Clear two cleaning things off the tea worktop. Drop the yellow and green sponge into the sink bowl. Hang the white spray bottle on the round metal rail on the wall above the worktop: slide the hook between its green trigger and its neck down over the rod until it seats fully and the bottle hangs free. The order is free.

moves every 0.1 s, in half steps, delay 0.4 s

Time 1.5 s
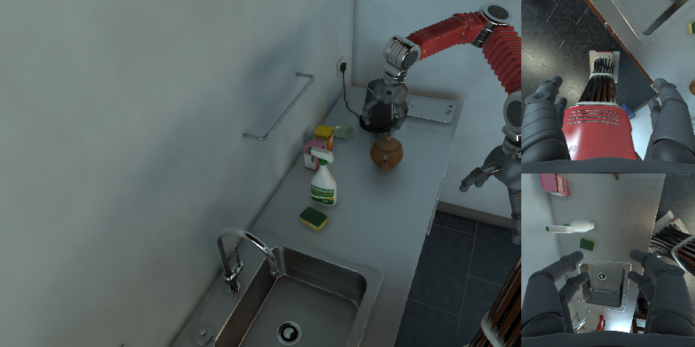C541 R576680503488599509590515460064t518458647i518538647m482538647r482462647e656626534 L603654383500600500472500596126t518574647i518426647m482426647r482574647e622614306

R474534529511462502500i500508501m500508501r500492501
R473534527513464500500
R470534527513464500500
R468532524513464500500
R467532522513464500500
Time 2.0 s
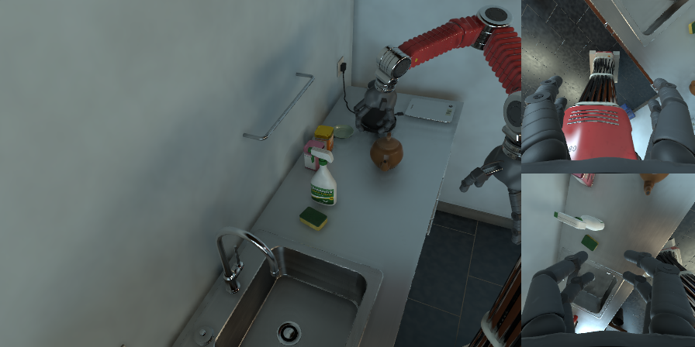C541 R569689512482598511598519495051t518464647i518531646m482531646r482469646e657628534 L603654383500600500472500596126t518574647i518426647m482426647r482574647e622614306

R466534521514462499500
R466534521514462499500
R464534519513464500500
R466532521514464502500
R466532521514464502500
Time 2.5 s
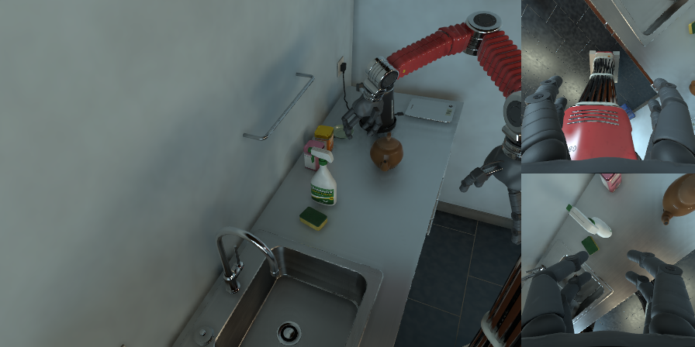C541 R560699518477596515594517531055t518464646i518536647m482536647r482464647e652632535 L603654383500600500472500596126t518574647i518426647m482426647r482574647e622614306

R466532521513464500500
R464534519513462500500
R464534519514462502500
R466532521514464502500
R469528518513468500500
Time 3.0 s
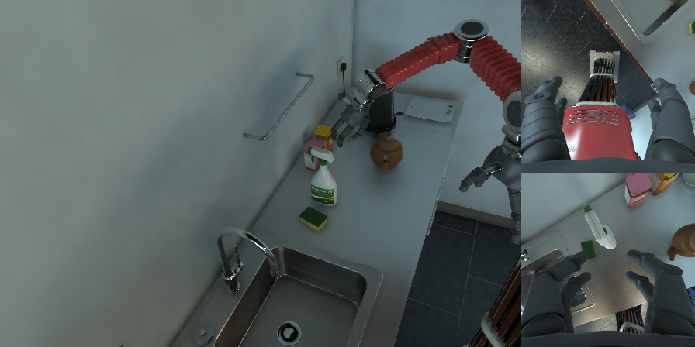C541 R551708524472594519578511562055t518464646i518536647m482536647r482464647e646637535 L603654383500600500472500596126t518574647i518426647m482426647r482574647e622614306

R475524516512472499500
R483516510507482500500
hold
R501498502501498502500
hold
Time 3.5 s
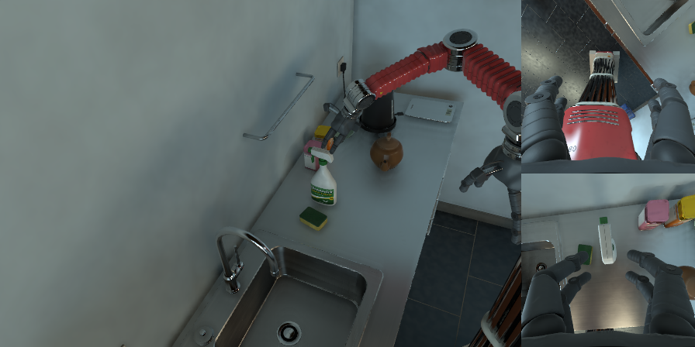C541 R541717529466592519553502585055t518464646i518536647m482536647r482464647e640643535 L603654383500600500472500596126t518574647i518426647m482426647r482574647e622614306

R502498499i500499500m500499500r500501500
R497508500t500504500i500496500m500496500r500504500
R491522502t500505500i500495500m500495500r500505500
R489532506t500505500i500495500m500495500r500505500
R486538508t500505500i500495500m500495500r500505500
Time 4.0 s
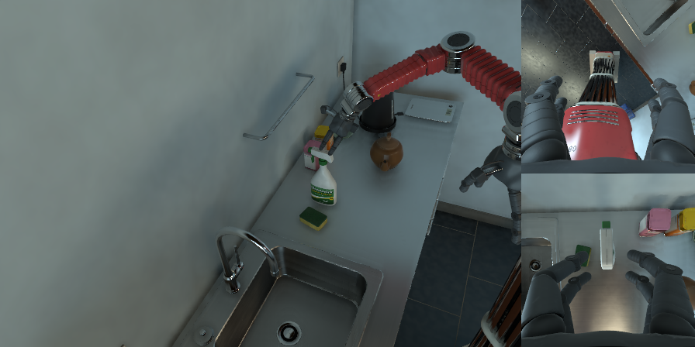C541 R539719530464591520548500588055t518464646i518536647m482536647r482464647e639645535 L603654383500600500472500596126t518574647i518426647m482426647r482574647e622614306

R488538507t500507500i500493500m500493500r500507500
R490530507t500509500i500490500m500490500r500510500
R494518505t500511500i500488500m500488500r500512500
Rt500511500i500488500m500488500r500512500
Rt500510497i500485495m500485495r500515495
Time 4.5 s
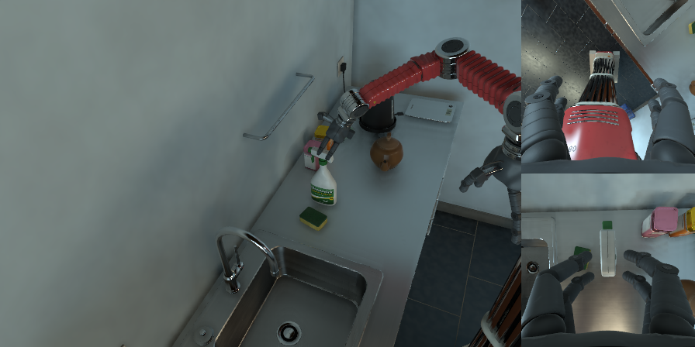C541 R536727531464591520548500588043t518471647i518530647m482530647r482470647e636649534 L603654383500600500472500596126t518574647i518426647m482426647r482574647e622614306

Rt500521490i500469484m500469484r500531484
Rt500527485i500461476m500461476r500538476
Rt500526487i500464479m500464479r500536479
Rt500528485i500461476m500461476r500539476
Rt500529484i500459474m500459474r500541474
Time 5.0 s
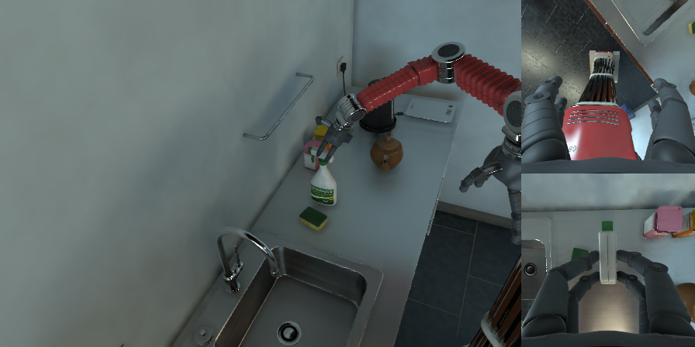C541 R535731532464591520548500588019t518482647i518518647m482518647r482482647e634652534 L603654383500600500472500596126t518574647i518426647m482426647r482574647e622614306

Ri500459473
hold
hold
R503490500
R504490499
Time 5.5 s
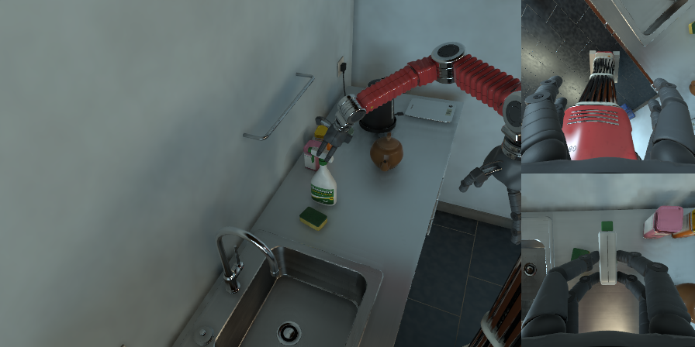C541 R535731532464591520548500588017t518484646i518517646m482517646r482483646e634652534 L603654383500600500472500596126t518574647i518426647m482426647r482574647e622614306

hold
hold
hold
R502466499
R502440499
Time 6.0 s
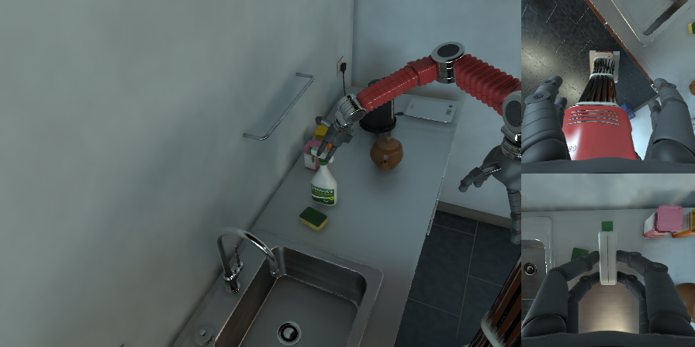C541 R535731532465591520548500588017t518484646i518517646m482517646r482483646e634652534 L603654384500600500472500596126t518574647i518426647m482426647r482574647e622614306

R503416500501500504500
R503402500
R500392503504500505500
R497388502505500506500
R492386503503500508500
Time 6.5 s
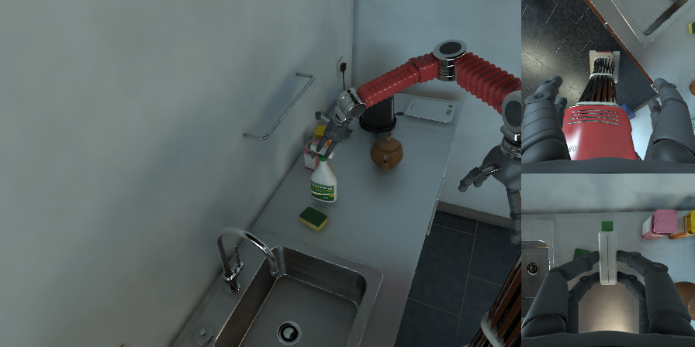C541 R535724532464591519548500588017t518484646i518517646m482517646r482483646e635650534 L603654384500600500472500596126t518574647i518426647m482426647r482574647e622614306

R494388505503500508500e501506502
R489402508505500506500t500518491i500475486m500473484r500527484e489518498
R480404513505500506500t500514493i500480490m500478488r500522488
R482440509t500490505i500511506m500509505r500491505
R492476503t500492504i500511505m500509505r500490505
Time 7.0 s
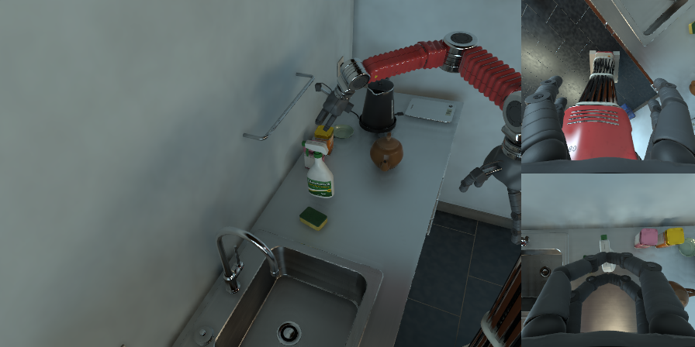C541 R533695533459588522548500588000t518494641i518503640m482505641r482495641e638644535 L603654383500600500472500596126t518574647i518426647m482426647r482574647e622614306

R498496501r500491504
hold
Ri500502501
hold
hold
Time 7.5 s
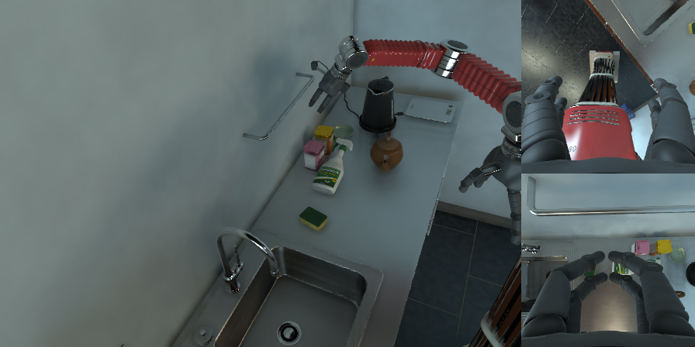C541 R530679535456587524548500588008t518487646i518511645m482511645r482489645e634649534 L603654383500600500472500596126t518574647i518426647m482426647r482574647e622614306

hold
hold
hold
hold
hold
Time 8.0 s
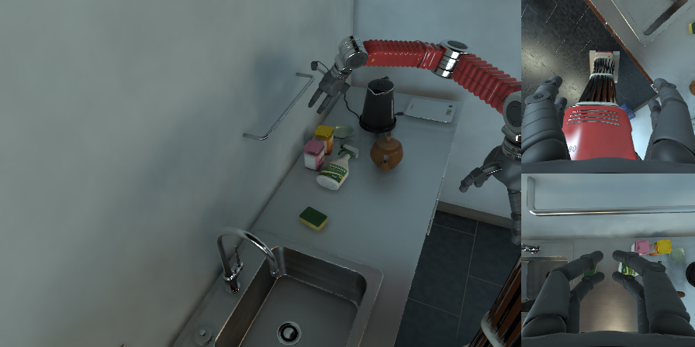C541 R530679535456586524548500588012t518486646i518514646m482514647r482486646e634649534 L603654383500600500472500596126t518574647i518426647m482426647r482574647e622614306

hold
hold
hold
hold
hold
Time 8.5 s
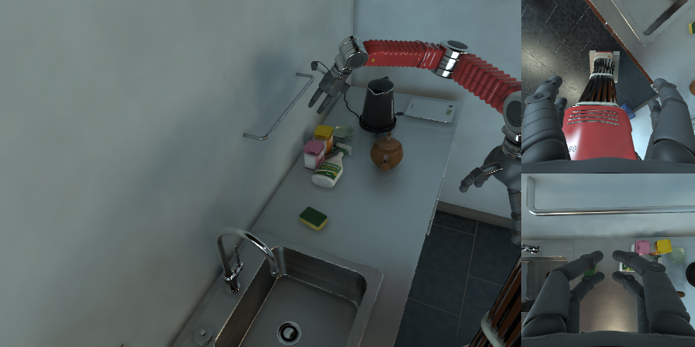C541 R530679535456586524548500588012t518486646i518514646m482514647r482486646e634649534 L603654383500600500472500596126t518574647i518426647m482426647r482574647e622614306

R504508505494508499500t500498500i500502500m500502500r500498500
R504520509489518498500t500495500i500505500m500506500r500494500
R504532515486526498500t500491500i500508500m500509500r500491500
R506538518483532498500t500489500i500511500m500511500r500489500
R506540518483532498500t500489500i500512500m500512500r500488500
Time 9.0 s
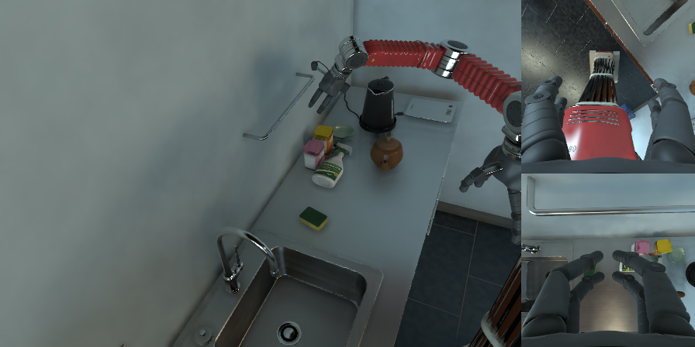C541 R530679535456587524548500587012t518486646i518514646m482514647r482486646e634649534 L603654383500600500472500596126t518574647i518426647m482426647r482574647e622614306

R506540518483532498500t500489500i500512500m500512500r500488500
R508540517483534498500t500489500i500512500m500512500r500488500
R508540517483534498500t500489500i500512500m500512500r500488500
R506540518483532498500t500488500i500512500m500512500r500488500
R506542518482532499500t500488500i500512500m500512500r500488500
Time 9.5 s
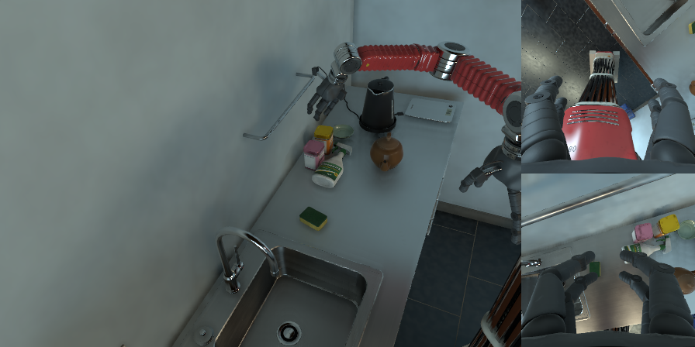C541 R531689539464591522569510571038t518473646i518527647m482527647r482473646e633651533 L603654383500600500472500596126t518574647i518426647m482426647r482574647e622614306

R507540520482532499500t500488500i500512500m500512500r500488500
R507538520483532498500t500489500i500512500m500513500r500488500
R507540520482534496500t500489500i500513500m500513500r500488500
R506540518483532498500t500489500i500512500m500512500r500488500
R506540518483532498500t500488500i500512500m500512500r500488500
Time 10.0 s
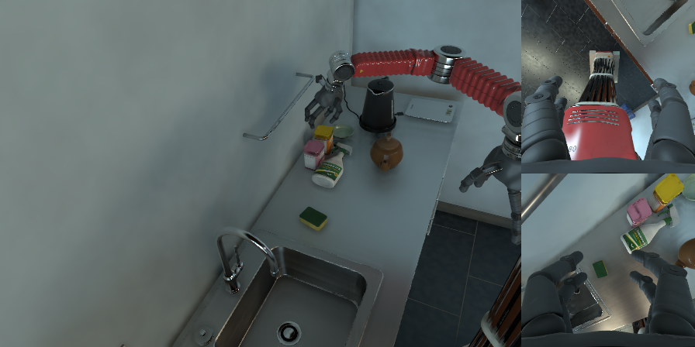C541 R533701544472595516588519545073t518455646i518544647m482544647r482456646e631653533 L603654383500600500472500596126t518574647i518426647m482426647r482574647e622614306

R509540518483532498500t500488500i500512500m500512500r500488500
R509542518482532499500t500488500i500512500m500512499r500488500
R507540520483532498500i500510499m500510499r500490499
R506538518483532498500t500495500i500506500r500494500
R508540517483534498500
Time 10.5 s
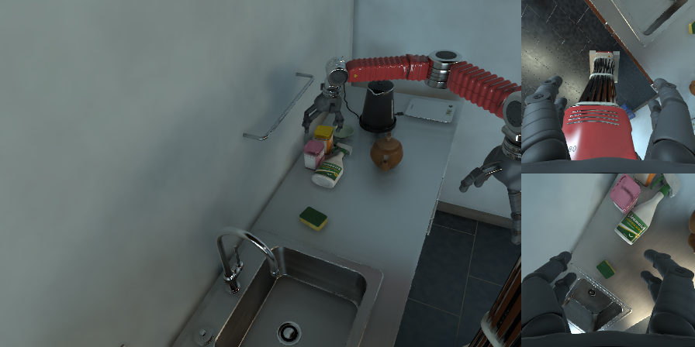C541 R534712549478597508597521513109t518437647i518562647m482562647r482438647e629656532 L603654383500600500472500596126t518574647i518426647m482426647r482574647e622614306

R509542518483534498500
R507542520483532498500
R506540518482532499500
R506538518483532498500
R506532515486528498500
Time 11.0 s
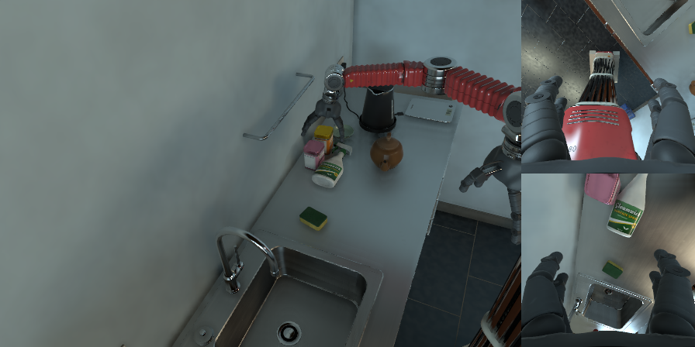C541 R536724553481598498596518479126t518426647i518575647m482574646r482426646e626661530 L603654383500600500472500596126t518574647i518426647m482426647r482574647e622614306

R506526511489522498500
R504514509494512499500
hold
R503496500500500500500
R502496499
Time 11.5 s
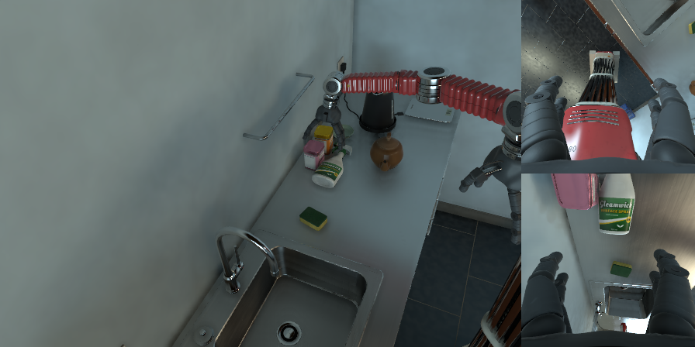C541 R538735557481598488587511451126t518426647i518574647m482574646r482426647e622667527 L603654383500600500472500596126t518574647i518426647m482426647r482574647e622614306

hold
R500506500e497506500 L503506500e496514501
R501518502e499520498 L503518500e493532500
R501532502e499534498 L500532500e491548502
R503544500e499542498 L500544500e491556502
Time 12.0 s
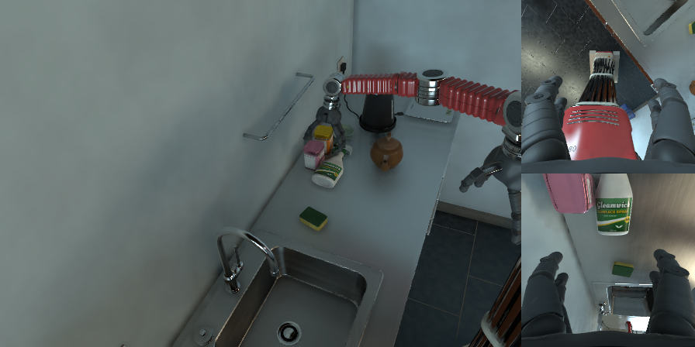C541 R538736558481597487585510448126t518426647i518574647m482574646r482426647e621668527 L603654383500600500472500596126t518574647i518426647m482426647r482574647e622614306

R500546500e499544498 L501548502e493556500
R502546499e499546498 L503546500e494554499
R502536499e500540500 L502536499e496546501
R503534500e500536500 L502532499e498542501
R501534502e500536500 L501534502e498542501
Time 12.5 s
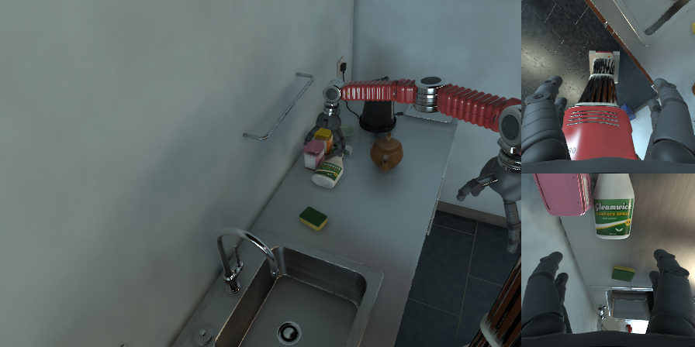C541 R538745558481597487585509448126t518426647i518574647m482574646r482426647e620674526 L603662383500600500472500596126t518574647i518426647m482426647r482574647e621623306

R500536500e500540500 L501536502e497546502
R500540500e500542500 L501540502e496550501
R503538500e500542500 L503540500e496548501
R503534500e500538500 L503538500e496544501
R503534500e500536500 L503534500e496542501
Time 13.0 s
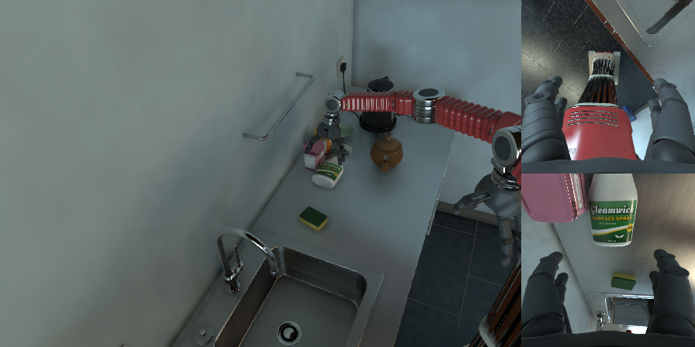C541 R538755558481597487585510448126t518426647i518574647m482574646r482426647e620685526 L603673383500600500472500596126t518574647i518426647m482426647r482574647e620635306

R500532500e500536500 L502532499e496542501
R500524500e501532502 L500524500e497538502
R503512500e502522503 Le498528504
Re502510503 L503500500
hold
